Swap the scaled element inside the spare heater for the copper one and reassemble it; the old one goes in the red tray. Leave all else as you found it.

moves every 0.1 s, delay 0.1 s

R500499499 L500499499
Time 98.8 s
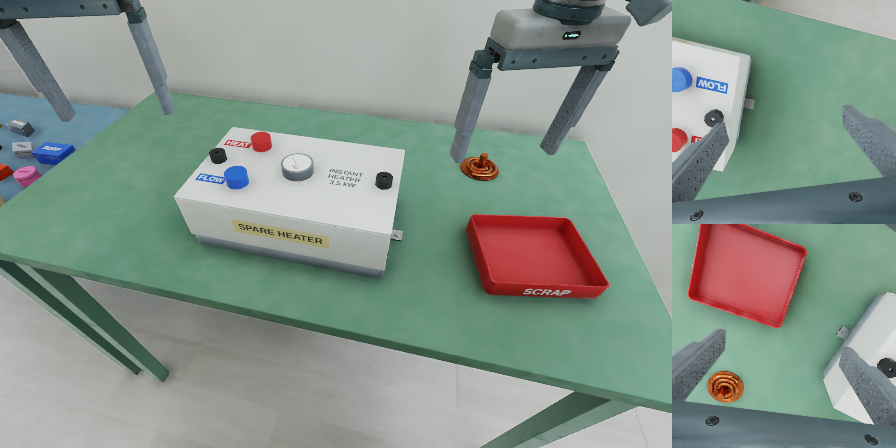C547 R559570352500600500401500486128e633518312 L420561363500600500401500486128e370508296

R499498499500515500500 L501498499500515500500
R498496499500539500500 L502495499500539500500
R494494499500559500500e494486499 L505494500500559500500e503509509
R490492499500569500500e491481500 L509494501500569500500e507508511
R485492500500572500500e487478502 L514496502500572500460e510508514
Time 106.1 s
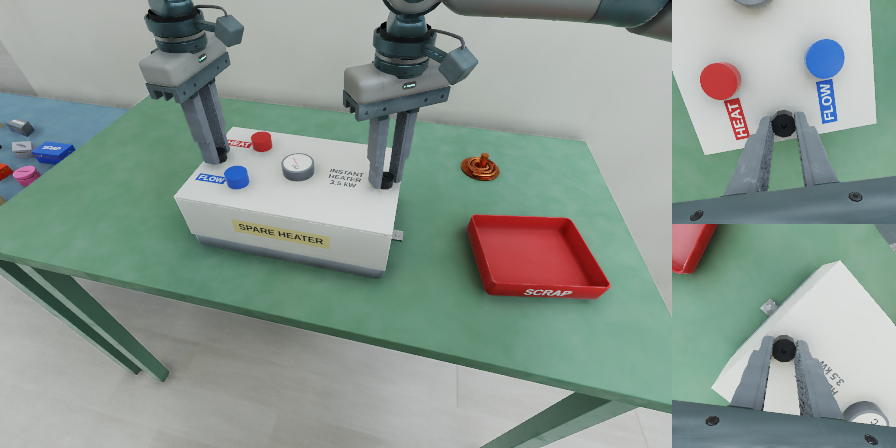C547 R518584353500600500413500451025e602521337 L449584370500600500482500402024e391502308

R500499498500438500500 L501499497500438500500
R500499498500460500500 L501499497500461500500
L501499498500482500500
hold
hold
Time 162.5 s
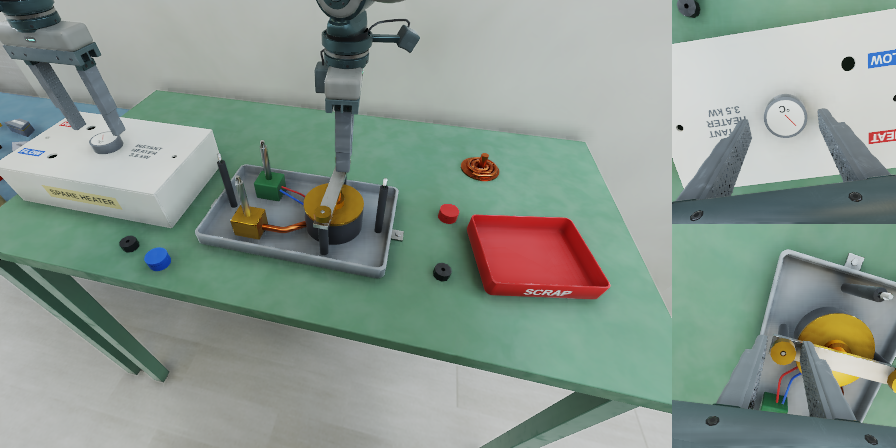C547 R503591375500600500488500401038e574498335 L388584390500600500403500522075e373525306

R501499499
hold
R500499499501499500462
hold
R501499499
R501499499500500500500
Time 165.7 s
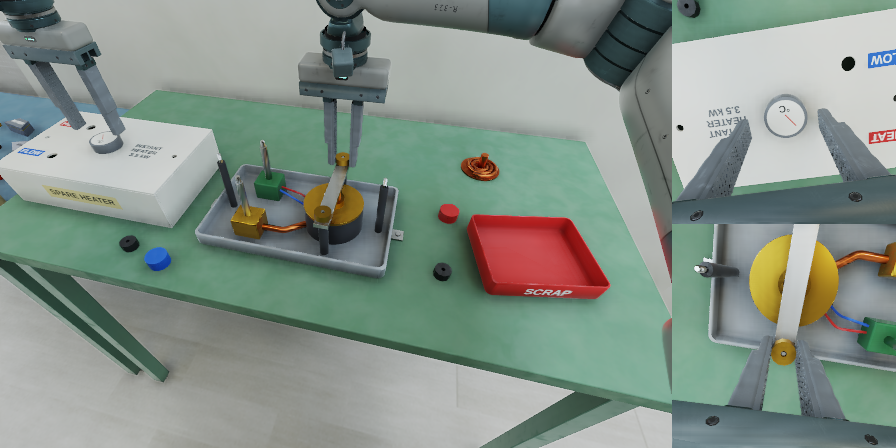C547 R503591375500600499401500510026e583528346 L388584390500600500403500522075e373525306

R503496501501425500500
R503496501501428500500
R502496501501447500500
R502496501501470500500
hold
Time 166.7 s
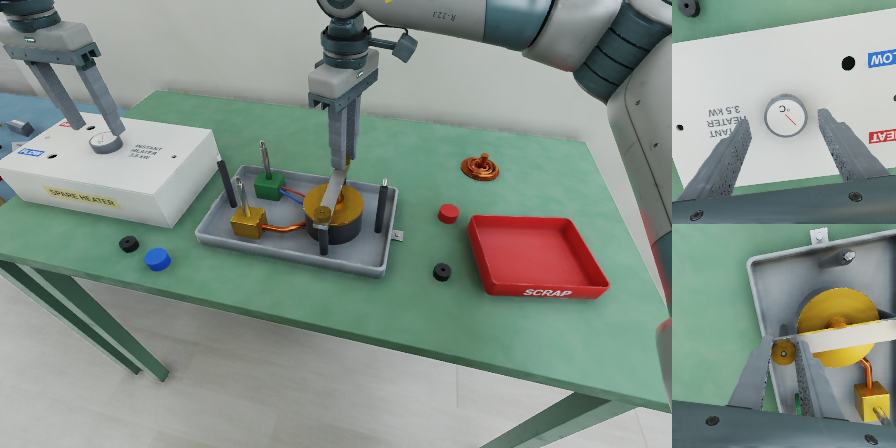C547 R503591375500600500447500415026e583532346 L388584390500600500403500522075e373525306

hold
hold
R500500499500511500500e497492499
R499501499500533500500
R499500499500555500500e496487498
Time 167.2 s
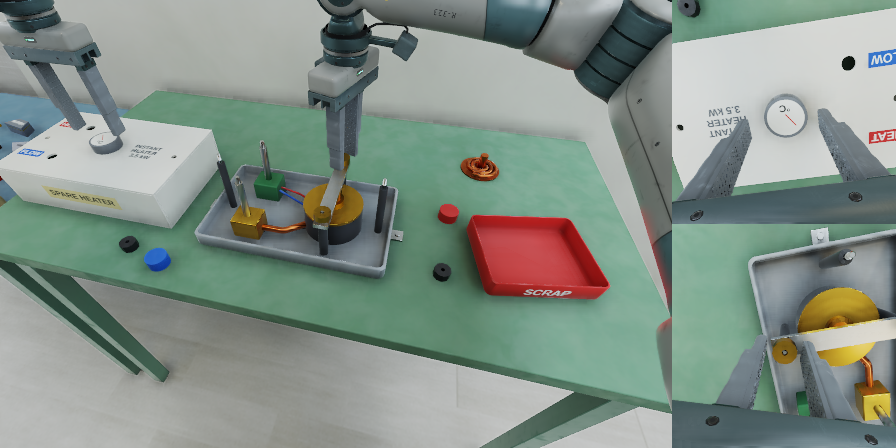C547 R503591375500600500445501416038e582531346 L388584390500600500403500522075e373525306

R499501498500568501500
R500499499500573501500
R501499499500575501500e498490498
R501499499500575500500
R501499499500575500500
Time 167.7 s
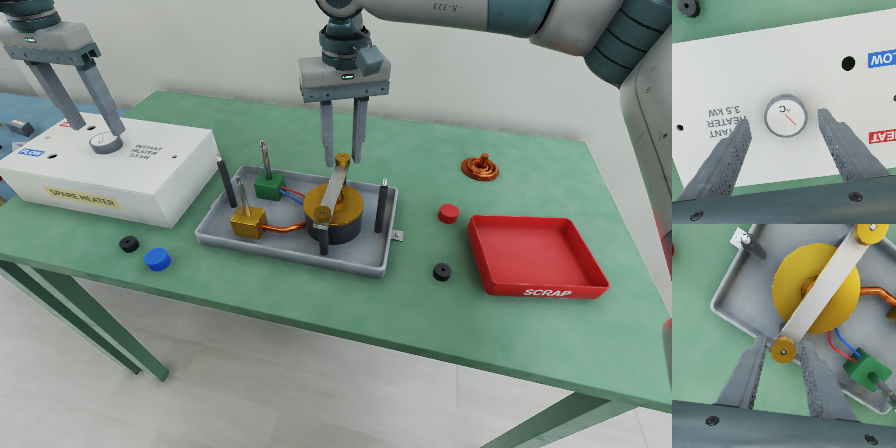C547 R502591375500600500400500490038e582526345 L388584390500600500403500522075e373525306

R500499498500575500500e497488497
R501499499500575500500
R501499499500575500500
R501499499500575500500
R501499499501575500500e496488497
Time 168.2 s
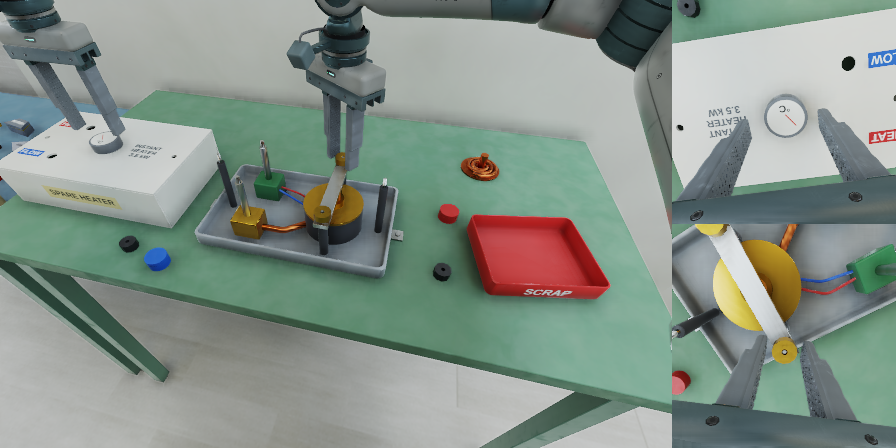C547 R502591375500600499444501583038e581521344 L388584390500600500403500522075e373525306

R501499499501575500500
R501499499500575500500e495484495
R501499499500575500500
R501499499500575500500
R500499499501576500500
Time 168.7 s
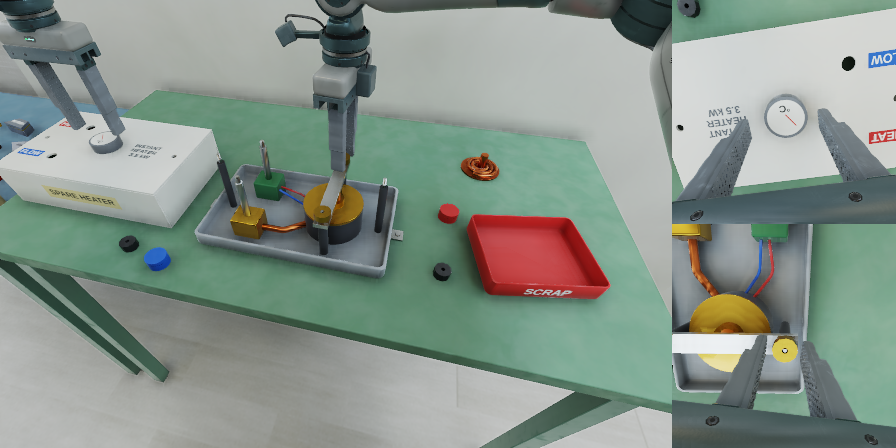C547 R502591375500600499546501589038e580514342 L388584390500600500403500522075e373525306

R500499499501577500500e493484495
R501499499501578500500
R501499499500578500500e491480493
R501499499500578500500
R501499499500578500500
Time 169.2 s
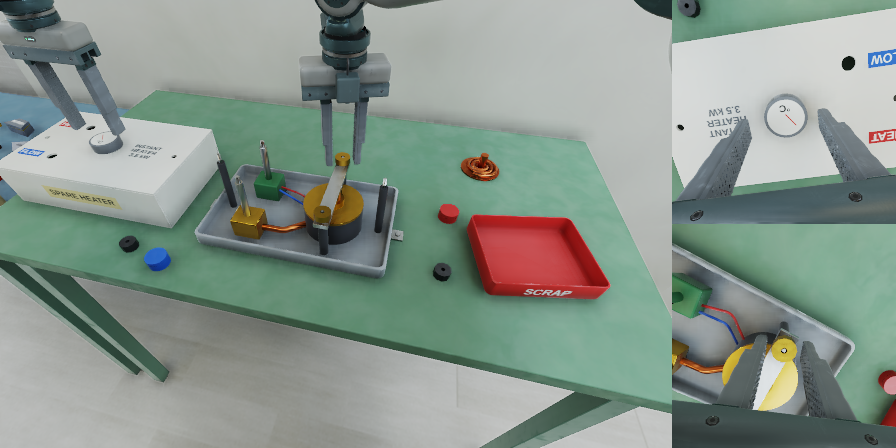C547 R502591375500600500600500500038e578507339 L388584390500600500403500522075e373525306

R501499499501579500500
R501498499501579500500e485478490
R501498500501579500500
R501499499500578500500
R501499500500563500500
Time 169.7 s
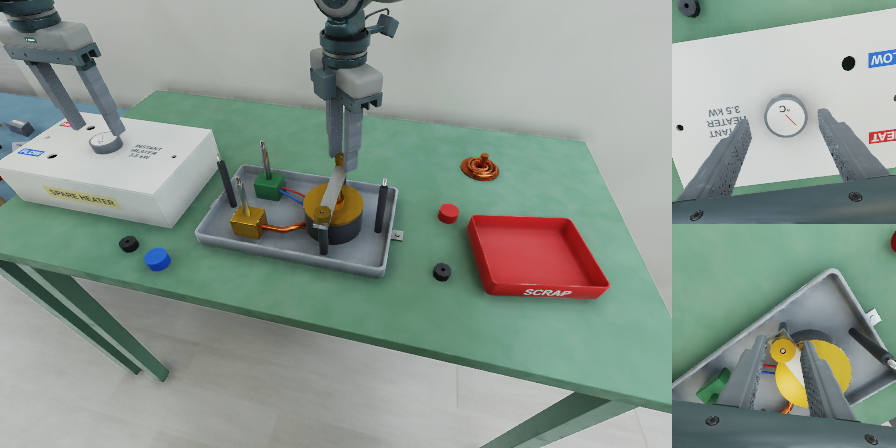C547 R502591375500600500543500410038e573497335 L388584390500600500403500522075e373525306

R501499499500539500500
hold
R501499499
hold
hold
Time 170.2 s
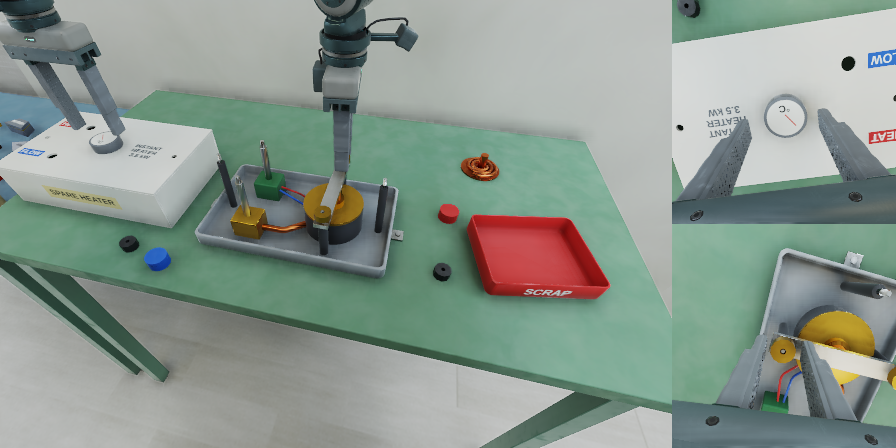C547 R502591375500600500488500401038e570492332 L388584390500600500403500522075e373525306

R501499499500500500462
hold
hold
hold
R501499498500494500500
R501499498500472500500
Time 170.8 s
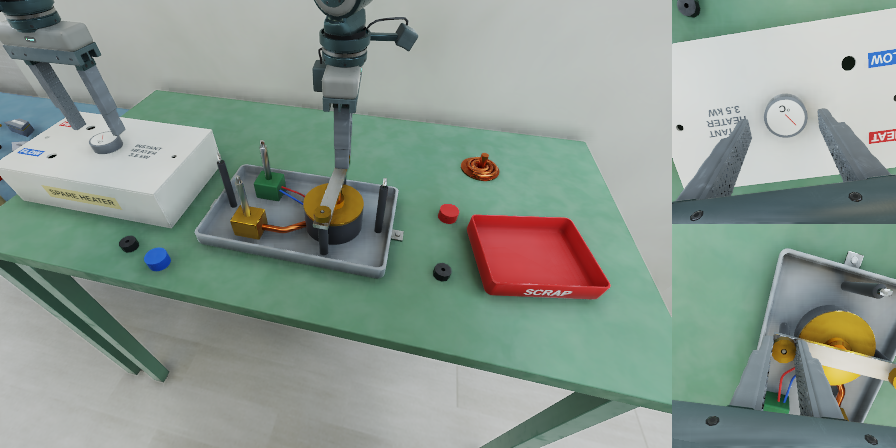C547 R502591375500600500488500401025e570492332 L388584390500600500403500522075e373525306

R501499498500449500500
R501499498500431500500
R501499498499424500500e513526513
R501499498499421500500
R501499498499421500500
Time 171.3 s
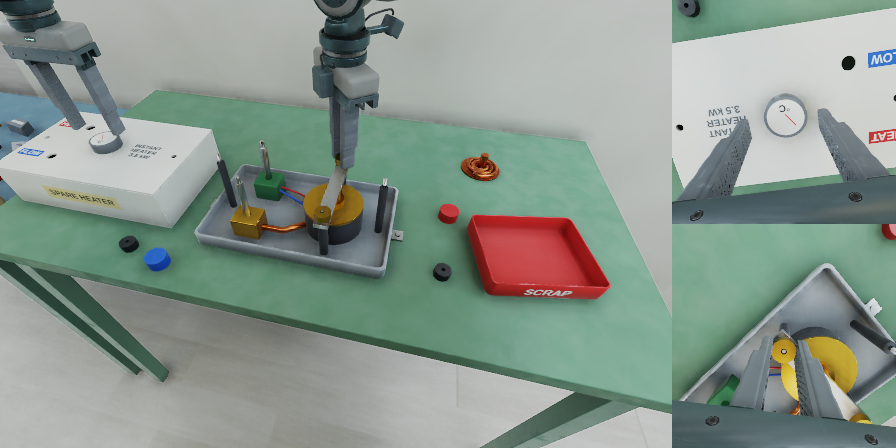C547 R502591375500600501552501414025e574498335 L388584390500600500403500522075e373525306

R501499498499421500500
R501499498499421500500e507524511
R501499498499422500500
R501499498499423500500
R501499498499424500500
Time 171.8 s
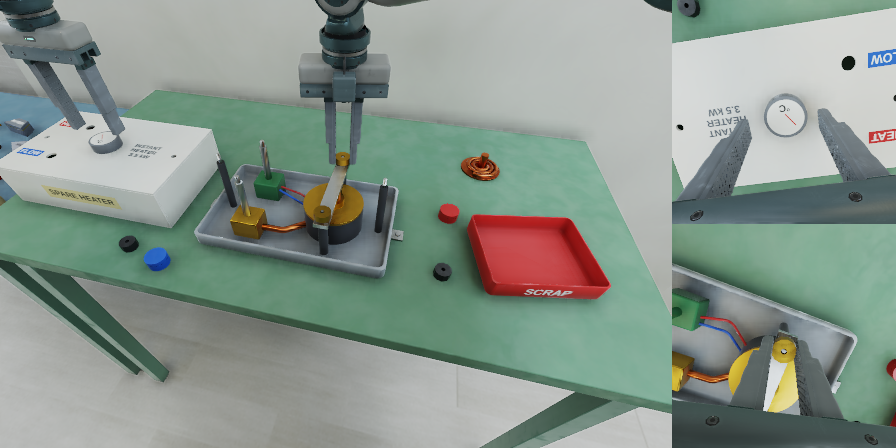C547 R502591375500600501600500509025e578507339 L388584390500600500403500522075e373525306

R501499498499424500500e503521508
R501499498499424500500
R501499498499424500500
R501499498499424500500e501519507
R501499498499425500500
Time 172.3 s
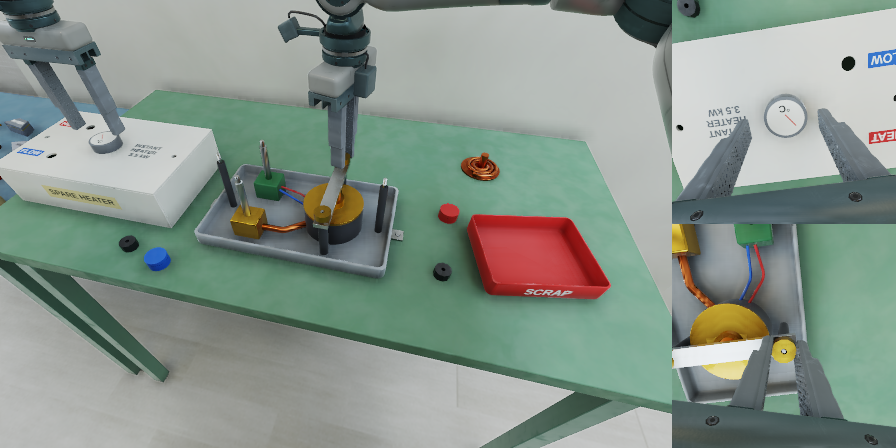C547 R502591375500600500539500592025e581515342 L388584390500600500403500522075e373525306

R501499498499425500500
R501499498499425500500e499515505
R501499498499425500500
R501499498500425499500
R501499498500425499500
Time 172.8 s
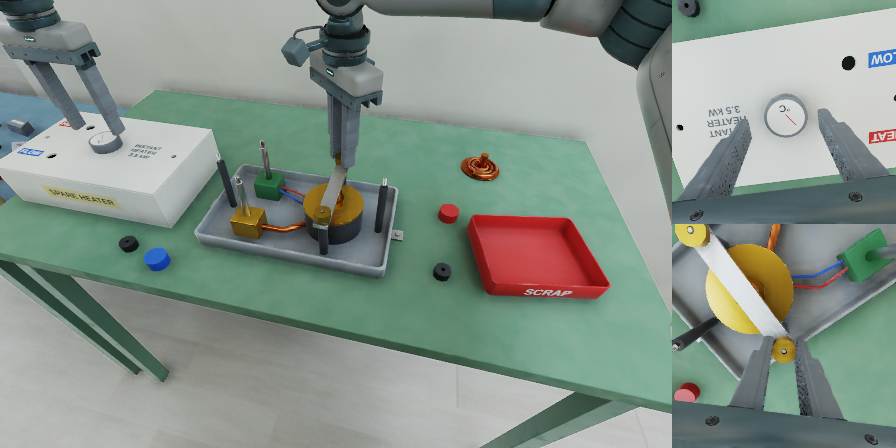C547 R502591375500600500438500578025e582521344 L388584390500600500403500522075e373525306

R501499498500425499500
R501498499499425500500e498512504
R501498499499425500500
R501497499500425499500
R501497499500425500500
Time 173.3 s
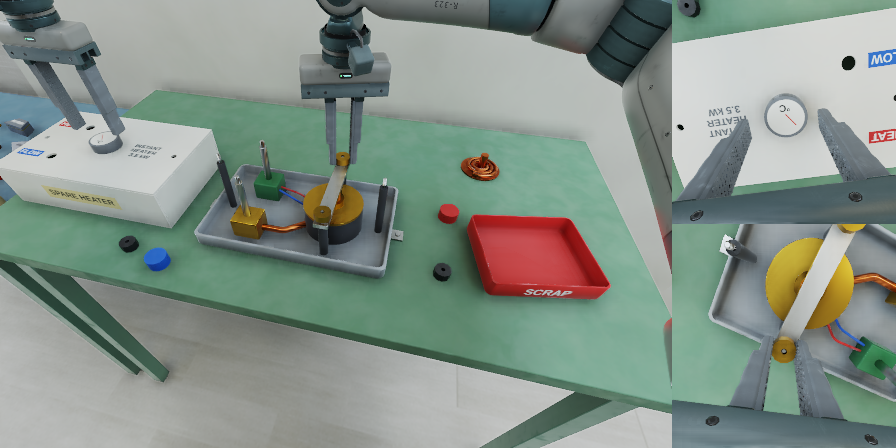C547 R502591375500600500401500483025e582527345 L388584390500600500403500522075e373525306

R501496499500432500500
R501496499500453500500
Re497501501
hold
hold
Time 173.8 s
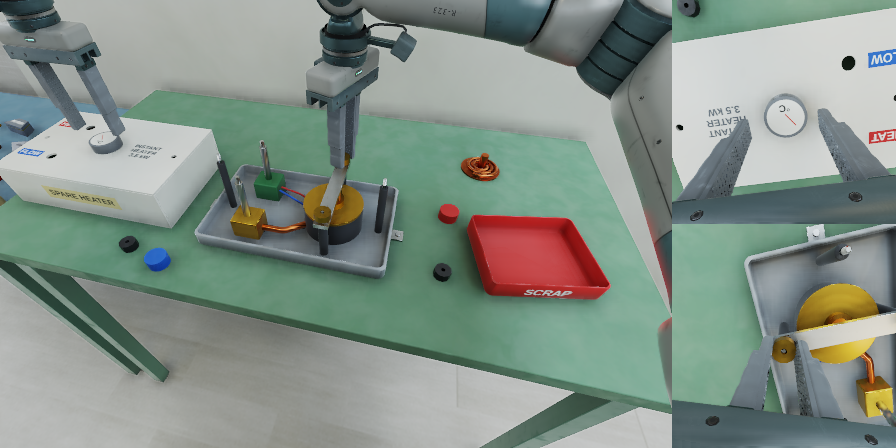C547 R502591375500600500446500416025e582530346 L388584390500600500403500522075e373525306

hold
R501496498500500500513
hold
hold
R501500499
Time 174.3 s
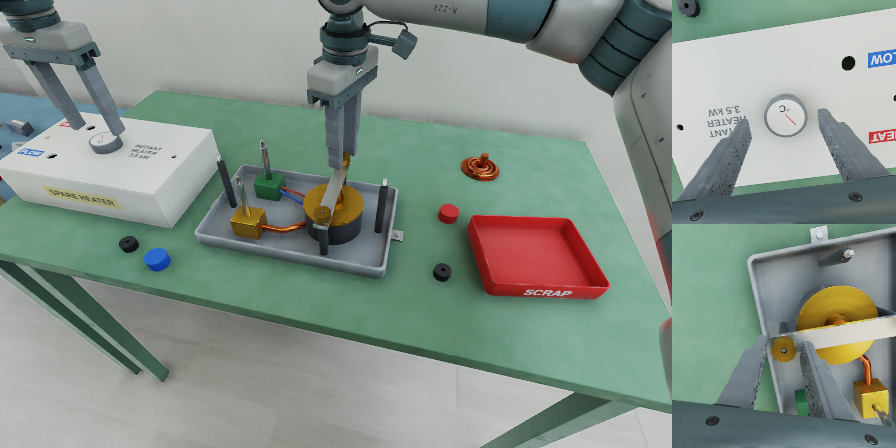C547 R502590375500600500447500415038e582529346 L388584390500600500403500522075e373525306

hold
R501501500500517500500
R501502500500540500500
R501502499500560500500
R501501499500570500500e498490498
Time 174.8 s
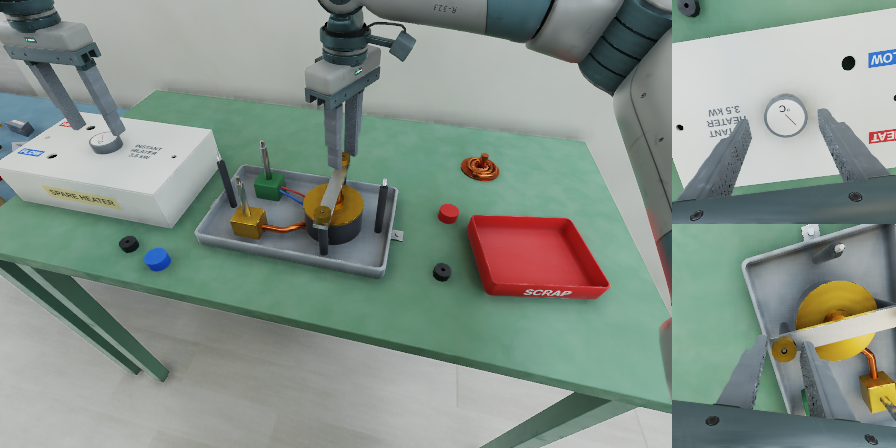C547 R503590375500600500434500425038e582529346 L388584390500600500403500522075e373525306

R501500499500574500500
R501499499500575500500
R501499499500575500500
R501499499500575500500
R501499499500575500500e496489498
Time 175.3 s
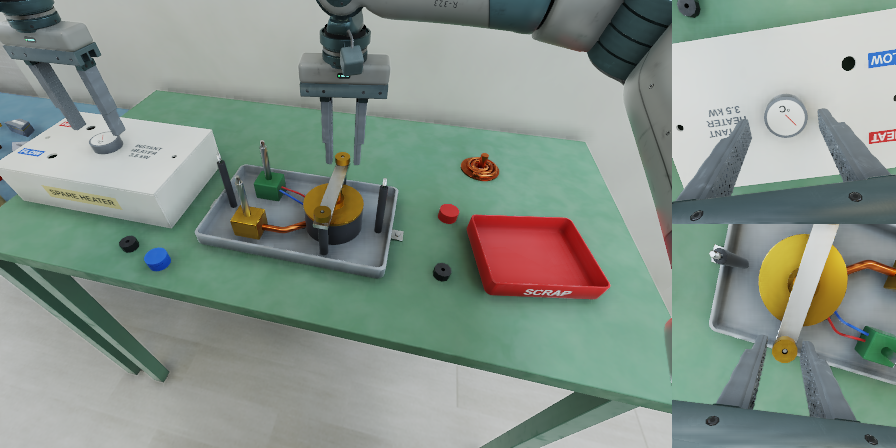C547 R503591375500600500402500518038e582525345 L388584390500600500403500522075e373525306

R501499499500575500500
R501499499501575500500
R501499499501575500500e496488497
R501499499500575500500
R500499499500575500500
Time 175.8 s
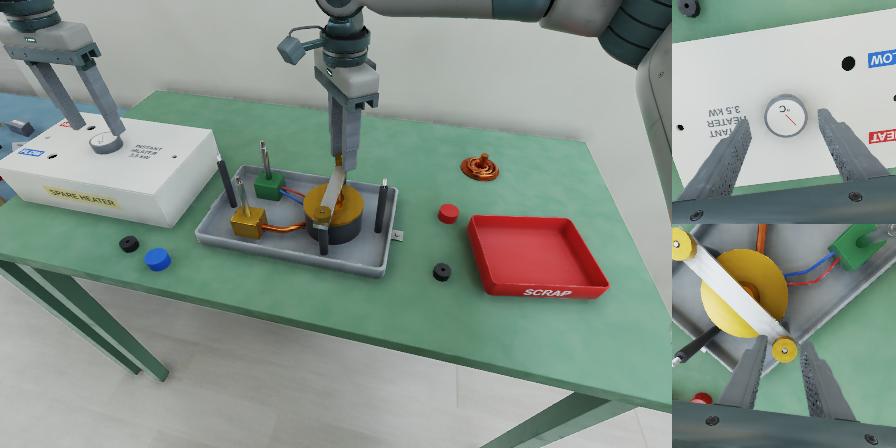C547 R503591375500600500469500595038e581520343 L388584390500600500403500522075e373525306

R500499499500575500500e495486496
R501499499501575500500
R501499499501575500500
R501499499501575500500e493484495
R501499499500575500500
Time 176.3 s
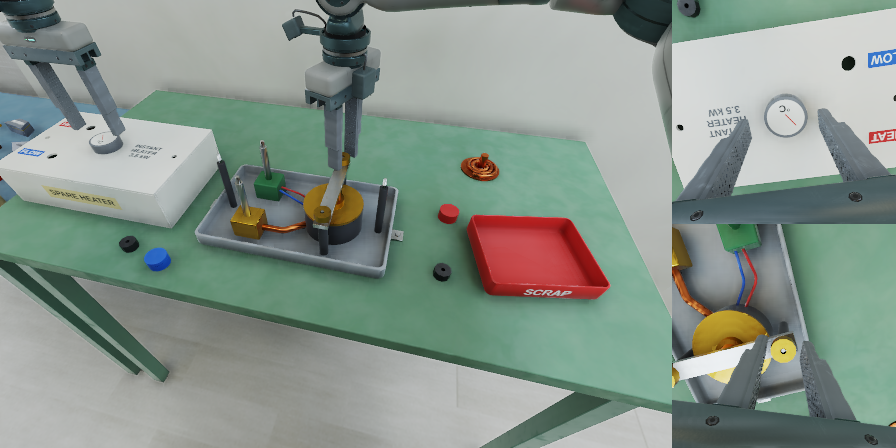C547 R503591375500600500568500573038e580513341 L388584390500600500403500522075e373525306

R501499499500576500500
R501499499500577500500e491482493
R501499499501578500500
R501498499501578500500
R500498499501579500500
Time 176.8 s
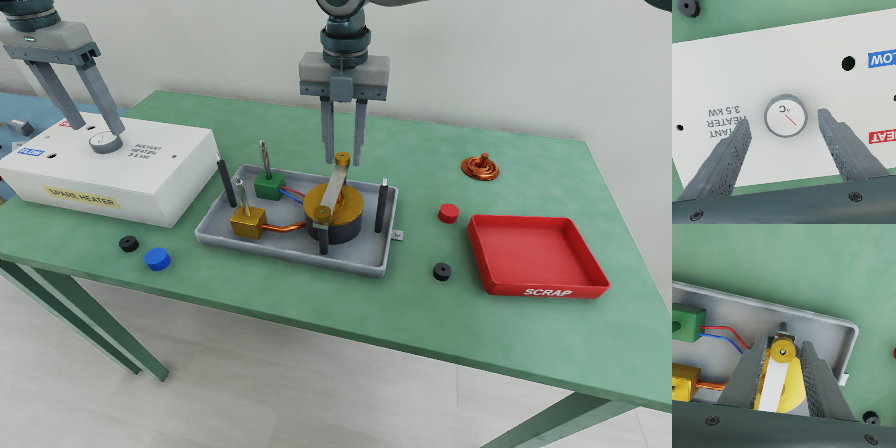C547 R503591375500600500596500473038e578505338 L388584390500600500403500522075e373525306

R501499499500579500500e486479491
R501499500500579500500
R501499499500577500500
R501498499500558500500
R501499499500534500500
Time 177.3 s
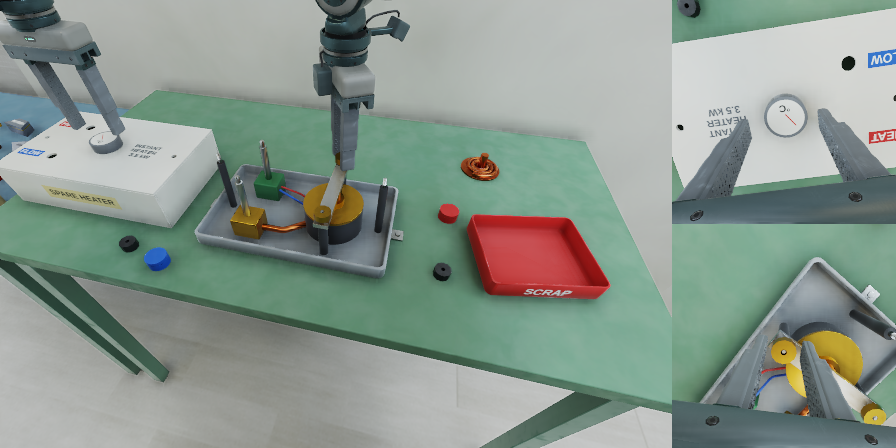C547 R503591375500600500518500402038e572496334 L388584390500600500403500522075e373525306

hold
hold
hold
hold
R501499499501500500462
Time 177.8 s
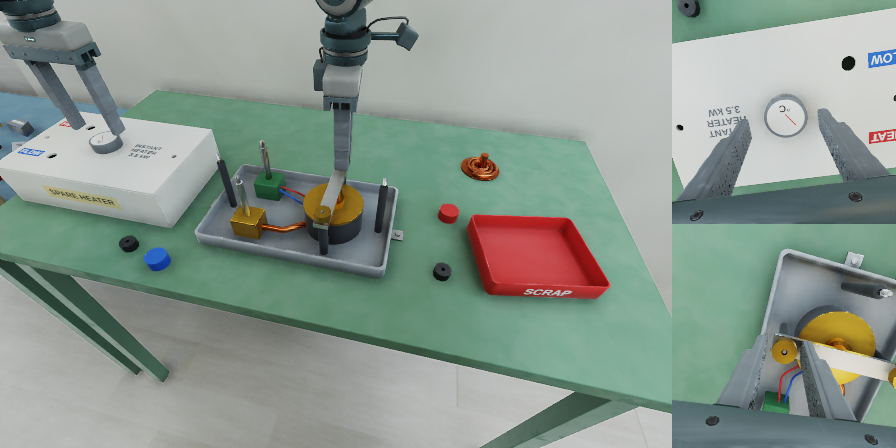C547 R503591376500600500488500401038e571493332 L388584390500600500403500522075e373525306

hold
hold
R501499499500500500500
R501499499500491500500
R501499499500468500500
R501499499500444500500
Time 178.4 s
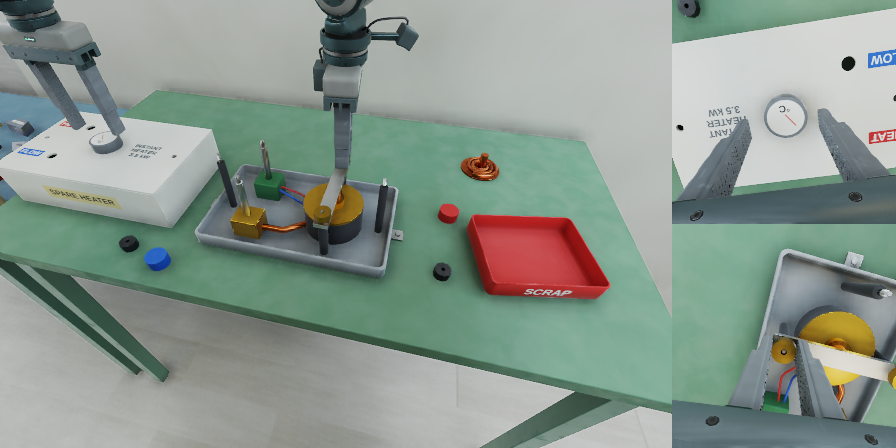C547 R503591375500600500490500401026e571493333 L388584390500600500403500522075e373525306

R501499499500429500500
R501499499500423500500
R501499499500422500500e510524512
R501499499500422500500
R501499499500422500500
